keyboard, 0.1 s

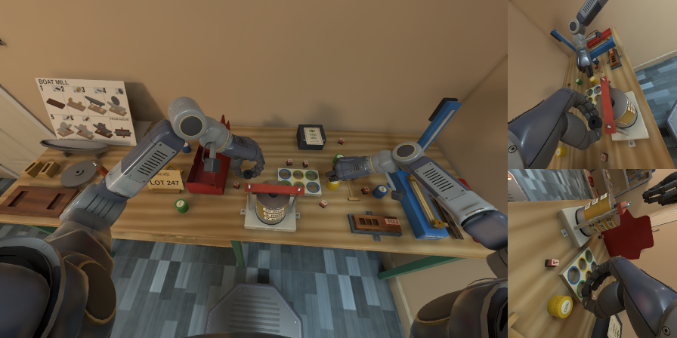R 311 598 415, -5 90 44, -99 0 -10, 19, tips 16 28 124, 24 63 125, 7 62 124, -10 43 55, -22 42 51. L -17 448 324, 0 100 0, -96 0 -26, 19, tips 14 -29 124, 23 -64 125, 6 -62 125, -10 -43 56, -22 -42 51. Base. Camera 712, 0 80 60, 100 0 0

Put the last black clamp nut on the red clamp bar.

R> a12 r12 s7 x16 L> d1 f7 x15
